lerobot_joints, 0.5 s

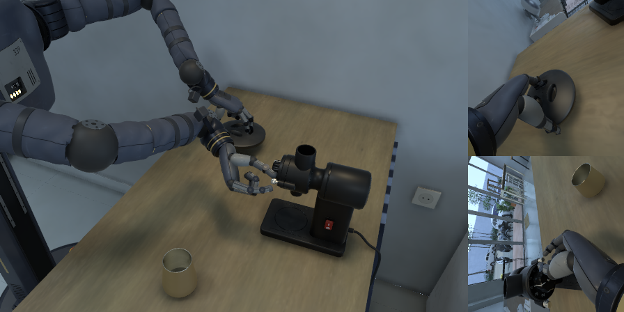R joints 78 -2 -105 60 20 -100 -130, 710 -72 166, 98 -19 0, -16 -83 -54, 6, tips 16 31 124, 16 63 125, 6 43 72, -10 40 65, -21 39 59. L joints 94 55 -123 108 -147 49 -91, 570 277 48, 8 1 -100, -99 -9 -8, 88, tips 14 8 124, 23 -94 126, 6 -96 126, -10 -42 56, -22 -42 51. Torso joints 731. Base. Camera 730 -697 717, -12 78 -61, 99 17 1
{"right_j1.pos": 77.9, "right_j2.pos": -1.7, "right_j3.pos": -104.6, "right_j4.pos": 60.2, "right_j5.pos": 20.0, "right_j6.pos": -99.8, "right_j7.pos": -129.6, "right_grip.pos": 7, "right_thumb_x.pos": 15.9, "right_thumb_y.pos": 31.5, "right_thumb_z.pos": 124.2, "right_index_x.pos": 15.7, "right_index_y.pos": 62.9, "right_index_z.pos": 125.4, "right_middle_x.pos": 6.4, "right_middle_y.pos": 42.7, "right_middle_z.pos": 72.2, "right_ring_x.pos": -10.0, "right_ring_y.pos": 40.3, "right_ring_z.pos": 65.4, "right_little_x.pos": -21.1, "right_little_y.pos": 38.9, "right_little_z.pos": 58.7, "left_j1.pos": 94.1, "left_j2.pos": 55.3, "left_j3.pos": -122.8, "left_j4.pos": 107.6, "left_j5.pos": -146.6, "left_j6.pos": 48.6, "left_j7.pos": -91.3, "left_grip.pos": 92, "left_thumb_x.pos": 13.6, "left_thumb_y.pos": 7.9, "left_thumb_z.pos": 124.1, "left_index_x.pos": 23.4, "left_index_y.pos": -94.5, "left_index_z.pos": 125.5, "left_middle_x.pos": 6.0, "left_middle_y.pos": -96.4, "left_middle_z.pos": 125.8, "left_ring_x.pos": -10.2, "left_ring_y.pos": -42.4, "left_ring_z.pos": 56.1, "left_little_x.pos": -21.8, "left_little_y.pos": -41.8, "left_little_z.pos": 51.2, "t1.pos": 731.3, "forward.pos": 0.0, "left.pos": 0.0, "turn_left.pos": 0.0}

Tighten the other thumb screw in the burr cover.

{"right_j1.pos": 78.1, "right_j2.pos": -1.6, "right_j3.pos": -105.0, "right_j4.pos": 60.6, "right_j5.pos": 20.1, "right_j6.pos": -100.4, "right_j7.pos": -130.4, "right_grip.pos": 0, "right_thumb_x.pos": 15.1, "right_thumb_y.pos": 35.6, "right_thumb_z.pos": 124.2, "right_index_x.pos": 15.7, "right_index_y.pos": 57.9, "right_index_z.pos": 125.4, "right_middle_x.pos": 6.4, "right_middle_y.pos": 43.8, "right_middle_z.pos": 74.0, "right_ring_x.pos": -10.0, "right_ring_y.pos": 40.3, "right_ring_z.pos": 66.4, "right_little_x.pos": -20.7, "right_little_y.pos": 39.1, "right_little_z.pos": 58.9, "left_j1.pos": 94.1, "left_j2.pos": 55.4, "left_j3.pos": -122.8, "left_j4.pos": 107.7, "left_j5.pos": -146.6, "left_j6.pos": 48.6, "left_j7.pos": -91.3, "left_grip.pos": 77, "left_thumb_x.pos": 13.7, "left_thumb_y.pos": -12.1, "left_thumb_z.pos": 127.2, "left_index_x.pos": 24.2, "left_index_y.pos": -81.6, "left_index_z.pos": 126.5, "left_middle_x.pos": 5.0, "left_middle_y.pos": -88.5, "left_middle_z.pos": 125.9, "left_ring_x.pos": -10.6, "left_ring_y.pos": -42.0, "left_ring_z.pos": 56.5, "left_little_x.pos": -21.2, "left_little_y.pos": -41.4, "left_little_z.pos": 51.6, "t1.pos": 731.3, "forward.pos": 0.1, "left.pos": 0.0, "turn_left.pos": 0.0}
